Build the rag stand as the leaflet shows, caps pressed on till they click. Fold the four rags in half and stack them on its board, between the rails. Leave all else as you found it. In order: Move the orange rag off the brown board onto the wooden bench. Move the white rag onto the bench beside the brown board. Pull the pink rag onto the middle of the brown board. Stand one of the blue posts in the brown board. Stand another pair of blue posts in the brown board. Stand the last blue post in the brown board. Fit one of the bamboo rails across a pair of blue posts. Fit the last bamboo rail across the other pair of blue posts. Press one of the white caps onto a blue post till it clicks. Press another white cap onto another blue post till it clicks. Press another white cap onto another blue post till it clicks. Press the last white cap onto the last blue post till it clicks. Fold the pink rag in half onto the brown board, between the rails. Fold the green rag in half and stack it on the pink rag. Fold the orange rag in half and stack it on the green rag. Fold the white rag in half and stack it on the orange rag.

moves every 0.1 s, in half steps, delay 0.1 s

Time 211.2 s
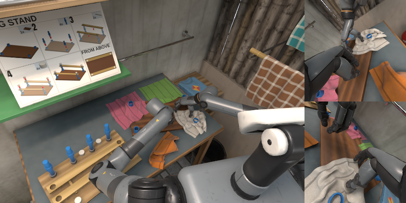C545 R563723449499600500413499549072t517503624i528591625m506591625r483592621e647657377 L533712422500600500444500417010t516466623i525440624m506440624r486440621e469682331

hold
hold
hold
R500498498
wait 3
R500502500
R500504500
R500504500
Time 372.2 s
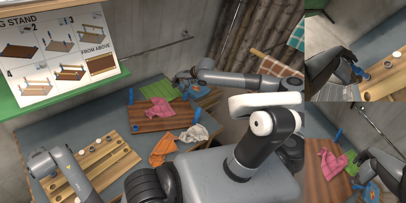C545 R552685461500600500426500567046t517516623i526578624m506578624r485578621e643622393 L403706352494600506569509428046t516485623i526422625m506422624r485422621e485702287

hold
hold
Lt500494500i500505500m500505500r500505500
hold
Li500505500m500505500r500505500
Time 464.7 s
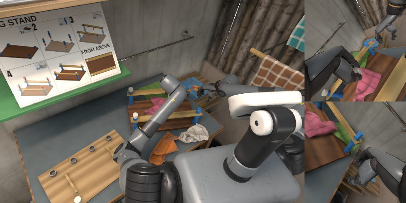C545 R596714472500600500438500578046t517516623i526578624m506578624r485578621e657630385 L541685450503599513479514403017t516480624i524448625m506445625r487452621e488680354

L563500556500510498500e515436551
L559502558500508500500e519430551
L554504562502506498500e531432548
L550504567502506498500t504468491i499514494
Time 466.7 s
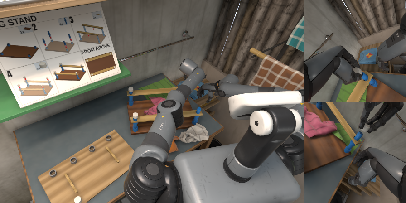C545 R596714472500600500438500578046t517516623i526578624m506578624r485578621e657630385 L570689485505599514467514407018t517481624i524448625m506446624r487452621e526640373

L494504504t501475494m500512494e506488502
L498508498t501476494i499509496e502496502
L498510498498500500500e502496498
L498510498e502492500
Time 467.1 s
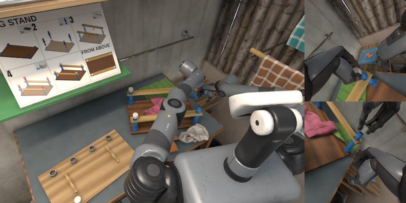C545 R596714472500600500438500578046t517516623i526578624m506578624r485578621e656630385 L570691485505599514467515407018t517481624i524448625m506446624r487452621e528638373

L496510500e490496505
L498508500e486498503
L500508498e494504498
L500510498500500500500t501474493i499511496m500513493e502506498
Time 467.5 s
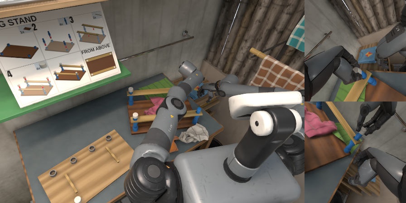C545 R596714472500600500438500578046t517516623i526578624m506578624r485578621e657630385 L570693485505599513467514407018t517480624i524447625m506445625r487452621e527637373

L502516498t502471492i499513495m500514492e496506498
Lt502468491i499514494m500515492e496506500
L500500502
hold
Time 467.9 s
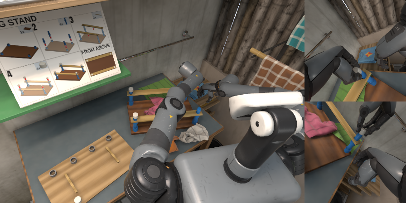C545 R596714472500600500438500578046t517516623i526578624m506578624r485578621e657630385 L570693485505599514467515407017t517480624i524447625m506445625r487452621e526637373

R500500502
hold
hold
hold
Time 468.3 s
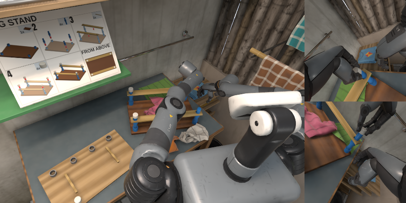C545 R596714472500600500438500578046t517516623i526578624m506578624r485578621e657630385 L570693485505599513467514407017t517480624i524448625m506445625r487452621e526637373

L500500502
L500496500e484492505
L500494500t502472492i499512495e480488507
L498492500t501478495i499509497m500513493e484490503
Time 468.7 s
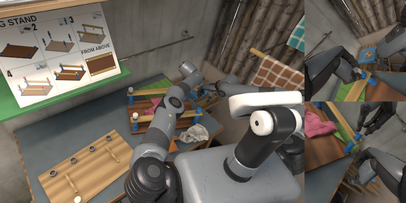C545 R596714472500600500438500578046t517516623i526578624m506578624r485578621e657630385 L570692485504599513467514407017t517480624i524448625m506445625r487452621e525636374

hold
Li499509496
hold
hold
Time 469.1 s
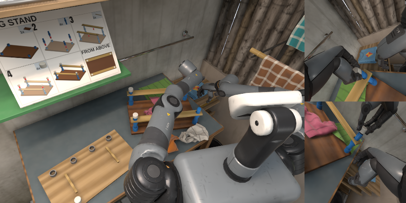C545 R596714472500600500438500578046t517516623i526578624m506578624r485578621e657630385 L570692485505599513467514407018t517480624i524447625m506445625r487452621e523635374

L500498500
R500498496 L502498496 B502500500
R503498488 L503498488 B505500500
R503500482 L501500484 B508500500
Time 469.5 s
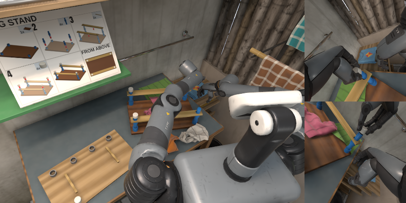C545 R596714472500600500438500578046t517516623i526578624m506578624r485578621e657630385 L570691485505599513467514407018t517480624i524447625m506445625r487452621e522634375

R503502480 L501502480t502475494 B511500500
R505502478 L503502476t502472493i499511496m500515492 B513500500
R505502476 L506502474t502476493i499509496m500514492 B513500499
R508500474 L508500474t502473493i499511496m500515492 B513500499
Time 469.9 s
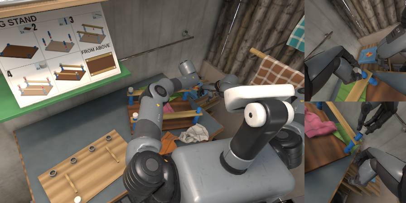C545 R596714472500600500438500578046t517516623i526578624m506578624r485578621e659629387 L569692485504599514467514407017t517480624i524447625m506445625r487452621e511629381

R505498476 L507498476t501474493i499510496m500514492 B511500499
R503498484 L503500482t501477495i499509497 B508500500
R501500490 L499500490 B505500500
hold
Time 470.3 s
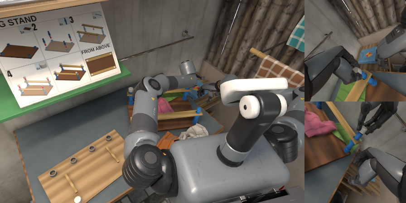C545 R596714473500600500438500578046t517516623i526578624m506578624r485578621e661628389 L570692485505599514467514407018t517480624i524447625m506445625r487452621e505626386

L500498498
hold
hold
hold
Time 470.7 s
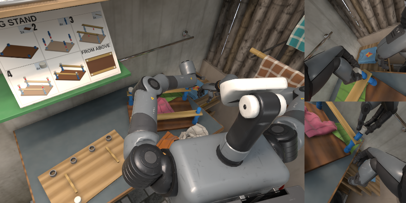C545 R597714472500600500438500578046t517516623i526578624m506578624r485578621e661628389 L570691485505599514467514407018t517481624i524447625m506445624r487452621e504626387

hold
L502500502496500504500
L506498504487500509500
L508498502488500507500
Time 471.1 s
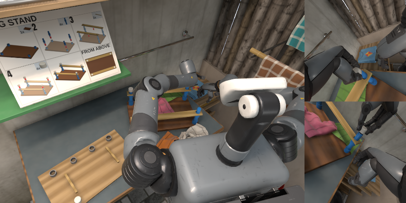C545 R596714472500600500438500578046t517516623i526578624m506578624r485578621e661628389 L570692486503599511467511406018t517481624i524447625m506445624r487452621e505626387

Lt501474493i499510496
L500500500500500502500t501476494i499509496m500513493
hold
L498500500
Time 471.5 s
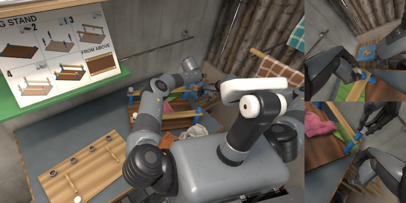C545 R596714472500600500438500578046t517516623i526578624m506578624r485578621e661628389 L571692486500600507466506406017t517480624i524448625m506445624r487452621e511627386

L500504500
L500508500
L500508500
L500506500
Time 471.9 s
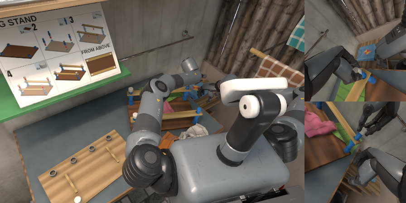C545 R596714472500600500438500578046t517516623i526578624m506578624r485578621e661628389 L571693486500600507466506406017t517480624i524448625m506445624r487452621e511628386

L500506498
L500508498
L500508500
L500506500
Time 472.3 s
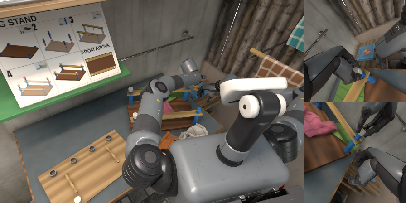C545 R596714472500600500438500578046t517516623i526578624m506578624r485578621e661628389 L571694486500600507466507406017t517480624i524448625m506445624r487452621e511629386

L500506500
L498506500
L500506500
L500506500
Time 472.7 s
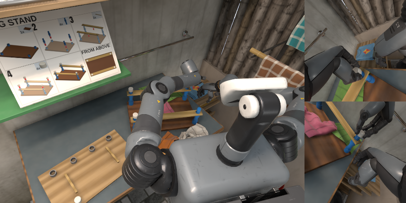C545 R596714472500600500438500578046t517516623i526578624m506578624r485578621e661628389 L571696486500600507466507406017t517480624i524448625m506445624r487452621e512630386

L500508500
L498508500
L500510500t501473493i499510496m500514492
L500512500t501470491i499512495m500515492
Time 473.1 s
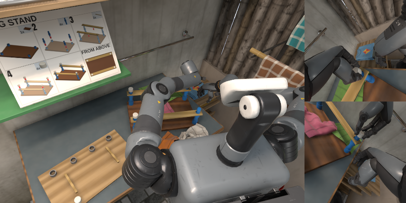C545 R596714472500600500438500578046t517516623i526578624m506578624r485578621e661628389 L571696486500600507466507406017t517480624i524448625m506445624r487452621e512631386

L500516500t502468490i499513494m500515491
L500502502
L500500500m500516491
hold
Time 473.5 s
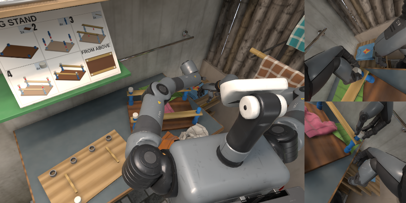C545 R596714472500600500438500578046t517516623i526578624m506578624r485578621e661628389 L571696486500600507466506406017t517480624i524448625m506445624r487452621e513631386

hold
hold
hold
Lt501471491i499512495m500515491
Lt500480495i499507497m500512494
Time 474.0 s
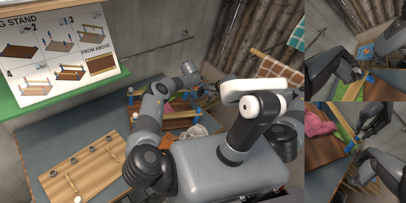C545 R596714472500600500438500578046t517516623i526578624m506578624r485578621e661628389 L571696486500600507466507406017t517480624i524448625m506445624r487452621e512631386

Lt500491499i500503499m500505498
Lt501500500i500499500m500499500
Lt500501500i500499500r500499500
L500502500t500501500i500498500m500498500r500497500
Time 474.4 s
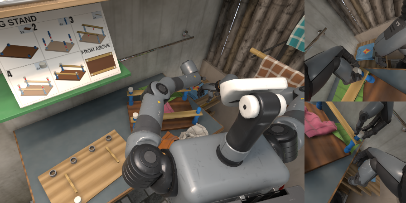C545 R596714472500600500438500578046t517516623i526578624m506578624r485578621e661628389 L571696486500600507466507406020t517482624i524447625m506444625r487452621e512631386

Lt500501500i500498500m500498500r500496500
Lt500503500i500495500m500495500r499494500
Lt500505500i501486500m500488500r499485500
Lt500508500i502482500m500485500r498476500
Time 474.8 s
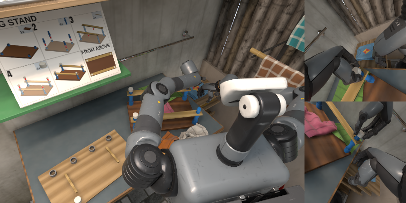C545 R596714472500600500438500578046t517516623i526578624m506578624r485578621e661628389 L571697486500600507466506406025t517483624i524444625m506441624r487448621e512631386

Lt500507500i502480500m500483500
Lt500503500m500488500r499489500
Lt500499500r499492500
Lt500496500
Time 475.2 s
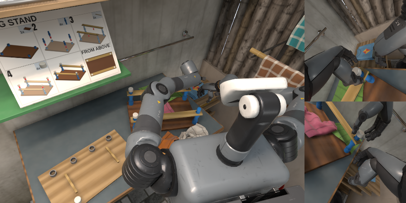C545 R596714472500600500438500578046t517516623i526578624m506578624r485578621e661628389 L571697486500600507466507406053t517491624i526422625m506422625r485425621e512631386

Lt500496500
hold
hold
hold
Le494520500
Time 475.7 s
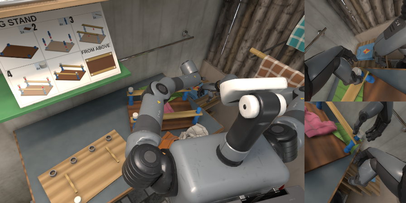C545 R596714472500600500438500578046t517516623i526578624m506578624r485578621e661628389 L571697486500600507466507406050t517487624i527420625m506420625r484420621e512631386

L500500498e490536499
L500500500e494540496
Le500540494
Le504536494
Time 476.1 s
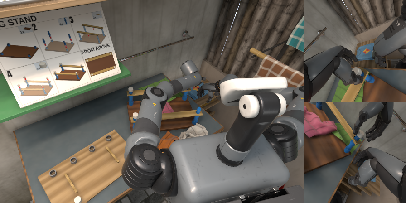C545 R596714472500600500438500578046t517516623i526578624m506578624r485578621e661628389 L571697486500600507466506406050t517487624i527420625m506420625r484420621e511637386

Le508536493
Le511536491
Le515534489
L500498500e517526489
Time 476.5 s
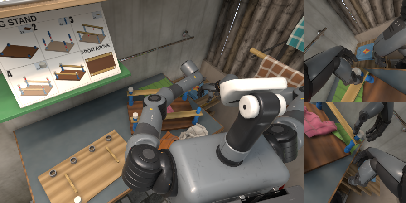C545 R596714472500600500438500578046t517516623i526578624m506578624r485578621e661628389 L571697486500600507467506406050t517487624i527420625m506420625r484420621e513645384

L500486500
L498470498
L489456487e457492509
L478450473500498500500
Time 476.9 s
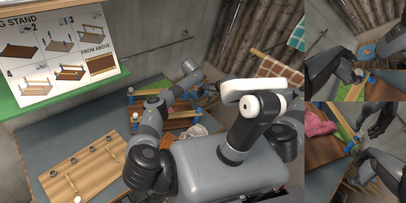C545 R596714472500600500438500578046t517516623i526578624m506578624r485578621e661628389 L571692485500600507466506406050t517487624i527420625m506420625r484420621e514647383

L460464459500496500500
L449484447498494500500
L446496440498492498500
L446498440498494498500e424542473
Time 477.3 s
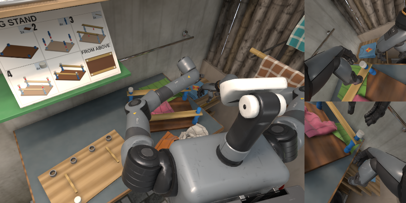C545 R596714472500600500438500578046t517516623i526578624m506578624r485578621e661628389 L562686476500600507470507405050t517487624i527420625m506420625r484420621e496651383

L446500440496494500500
L446500438496494500500
L446498438498494500500
L446498440498492500500
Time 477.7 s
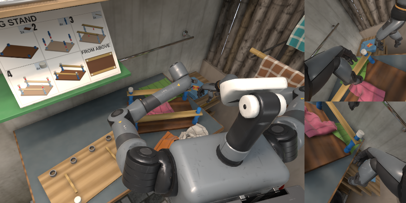C545 R596714472500600500438500578046t517516623i526578624m506578624r485578621e661628389 L550685463501600507475507403050t517487624i527420625m506420625r484420621e480659376

L446500440496492500500
L446500440496494500500
L448500441496494500500
L446498440498494500500
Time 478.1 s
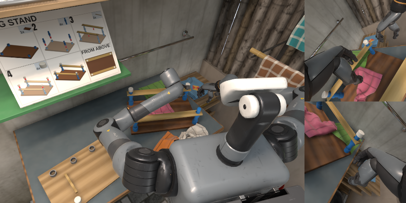C545 R596714472500600500438500578046t517516623i526578624m506578624r485578621e661628389 L538684451501600506480506402050t517487624i527420625m506420625r484420621e468664368

L443500442498494502500e447504455
L441500446496494500500
L439502448496494500500
L437504450496494500500
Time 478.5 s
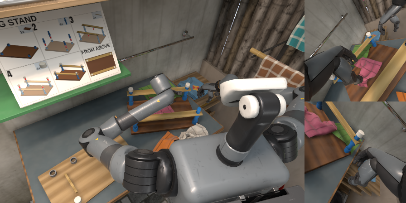C545 R596714472500600500438500578046t517516623i526578624m506578624r485578621e661628389 L525684439501600506485506401050t517487624i527420625m506420625r484420621e456666357

L437504452496494502500
L437502454496494502500
L437502454496494500500
L435502454496494500500
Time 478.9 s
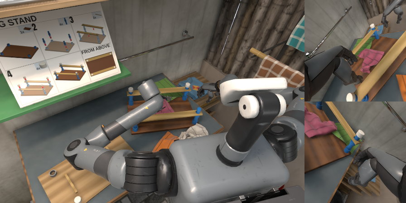C545 R596714472500600500438500578046t517516623i526578624m506578624r485578621e661628389 L511684428500600504490504401050t517487624i527420625m506420625r484420621e447666344

L435500454
L437500454498494500500
L437502454498494502500
L437502454496494502500e471466424
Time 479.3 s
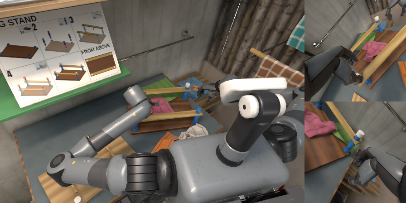C545 R596714472500600500438500578046t517516623i526578624m506578624r485578621e661628389 L497685418501600503494503400050t517487624i527420625m506420625r484420621e439663328

L437502454496494500500
L437500454498494500500
L442502458498496500500
L452502467e514532443
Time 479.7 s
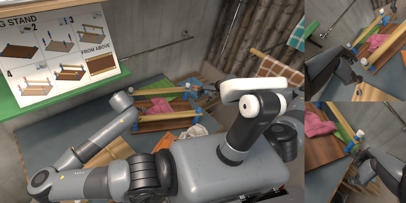C545 R596714472500600500438500578046t517516623i526578624m506578624r485578621e661628389 L483685408500600501498501400050t517487624i527420625m506420625r484420621e433656310

L458502473498498502500e548608463
L471504482498496502500e547594483
Le520536497
hold
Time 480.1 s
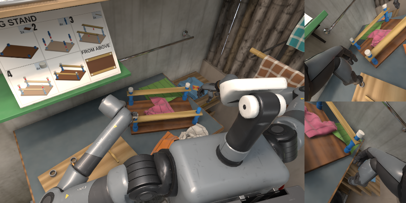C545 R596714472500600500438500578046t517516623i526578624m506578624r485578621e661628389 L476685403500600501500501400050t517487624i527420625m506420625r484420621e440669301

hold
L473512484500502500500
L446524467500506500500
L436532460500508500500
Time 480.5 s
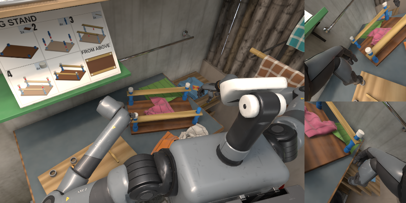C545 R597714473500600500438500578046t517516623i526578624m506578624r485578621e661628389 L472687401500600500499500400050t517487624i527420625m506420625r484420621e441670299

L438534464500510500500
L440536466500510500500
L440538468500510500500
L440538466500510500500
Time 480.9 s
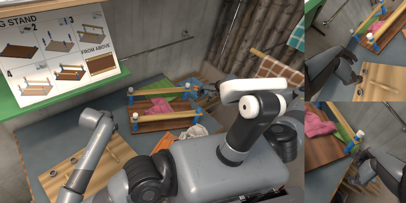C545 R596714472500600500438500578046t517516623i526578624m506578624r485578621e661628389 L458695392500600500491500400050t517487624i527420625m506420625r484420621e445670284

L438536464500510500500
L438536466500510502500
L438538466498510502500
L440538466498510500500
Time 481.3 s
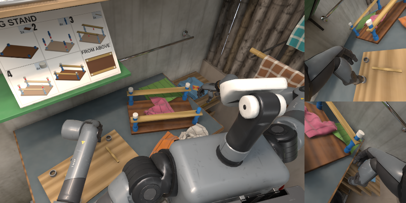C545 R596714472500600500438500578046t517516623i526578624m506578624r485578621e661628389 L443704384500600500482500402050t517487624i527420625m506420625r484420621e450669273

L440536464500510500500
L442532458502508500500
L447528451500506500500
L454520441500504500500
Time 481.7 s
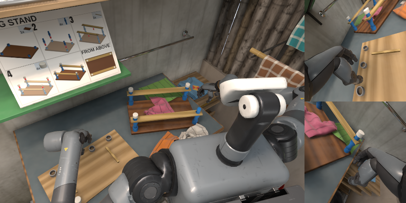C545 R596714472500600500438500578046t517516623i526578624m506578624r485578621e661628389 L432711376500600501477501403050t517487624i527420625m506420625r484420621e452668270

L460514433502502500500
L464512430502500500500
L464512430502500500500
L464512430502500498500
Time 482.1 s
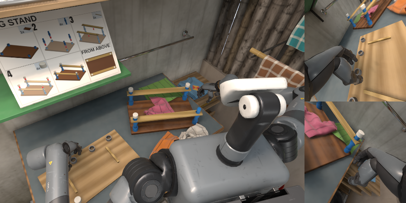C545 R596714472500600500438500578046t517516623i526578624m506578624r485578621e661628389 L424714361500600502475502403050t517487624i527420625m506420625r484420621e458667262

L466510432502500498500
L476512428502500500500
L493512425502500500500
L518512431
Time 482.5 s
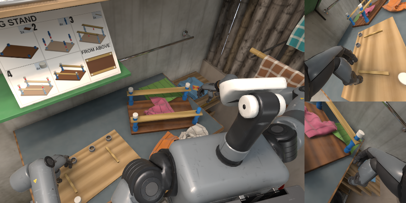C545 R596714472500600500438500578046t517516623i526578624m506578624r485578621e661628389 L418717346501600505475505403050t517487624i527420625m506420625r484420621e465667255

L542510438
L556510445e578514469
L557510449e591534484
L553510455e590540498
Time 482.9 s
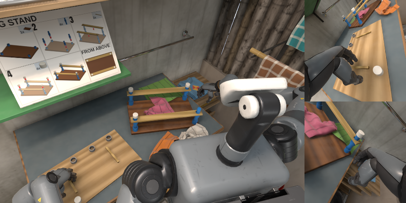C545 R596714472500600500438500578046t517516623i526578624m506578624r485578621e661628389 L427719332501600505475505403050t517487624i527420625m506420625r484420621e479667247

L545508461e580538507
L534506470e560528508
L523504481e540516506
L511502491
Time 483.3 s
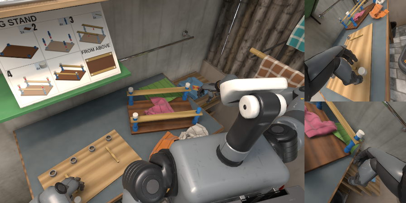C545 R596714472500600500438500578046t517516623i526578624m506578624r485578621e661628389 L436720325501600505475505403050t517487624i527420625m506420625r484420621e496675248

hold
hold
L500500500
Lt500497500i500503500m500503500r500503500
L500502500502506500500t500495500i500505500m500505500r500505500
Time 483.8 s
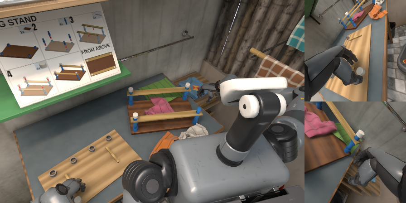C545 R596714472500600500438500578046t517516623i526578624m506578624r485578621e661628389 L437720324501600505475505403050t517486624i527420625m506420625r484420621e499675248

L500506500502512500500t500495500i500505500m500505500r500505500
L500508500500516500500t500496500i500505500m500505500r500505500
L500508500500516500500t500496500i500502500m500501500
L500506500500516500500t501487498i499507499m500503499
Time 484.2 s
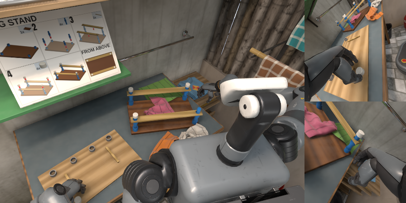C545 R596714472500600500438500578046t517516623i526578624m506578624r485578621e661628389 L437721324501600505468505405040t517482624i526425625m506425625r485425621e496675248

L500504498500514500500t500498500i500502500m500501500
L500504498t500502500i500499500
hold
hold
